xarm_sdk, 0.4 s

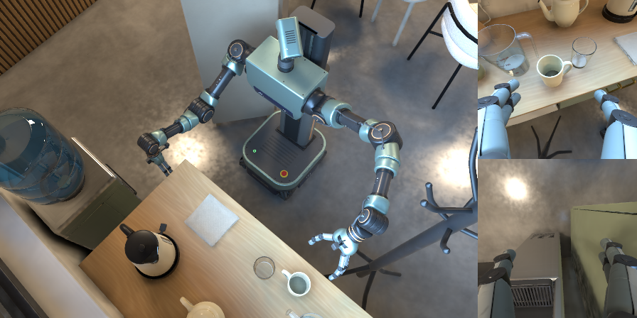R 665 -250 761, 3 -1 -100, 2 100 -1, 126, tips 0 -75 146, 12 74 147, -12 74 147. L 571 591 1076, 65 -18 -74, -34 -94 -7, 117, tips 0 68 146, 12 -66 147, -12 -66 147. Camera 861 577 2425, -26 -31 -92, -67 74 -6
right.set_servo_cartesian([664.8, -249.6, 761.3, -179.4, 2.0, 179.0])
right.set_gripper_position(850)
right.move_thumb(0.0, -74.9, 145.6)
right.move_index(11.5, 73.6, 146.7)
right.move_middle(-11.5, 73.6, 146.7)
left.set_servo_cartesian([571.4, 591.3, 1075.6, -174.7, -42.3, -23.6])
left.set_gripper_position(787)
left.move_thumb(0.0, 67.5, 146.1)
left.move_index(11.5, -66.4, 147.0)
left.move_middle(-11.5, -66.4, 147.0)

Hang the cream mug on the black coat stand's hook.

right.set_servo_cartesian([664.2, -250.1, 761.1, -179.5, 2.0, 179.0])
left.set_servo_cartesian([614.1, 613.4, 1019.8, -179.0, -41.9, -26.3])
left.set_gripper_position(755)
left.move_thumb(0.0, 63.2, 147.5)
left.move_index(11.5, -62.2, 148.3)
left.move_middle(-11.5, -62.2, 148.3)
